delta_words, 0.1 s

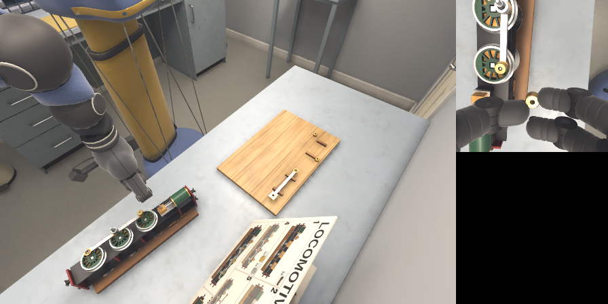R -240 499 280, 4 100 -2, -67 4 74, 2, tips 0 -14 159, 15 14 161, -15 6 158. Camera 633, -3 79 61, 100 3 0

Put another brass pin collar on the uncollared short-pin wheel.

R left 40 up 5 near 39 tipaway 0 close 2t500505497i500493497m500500500
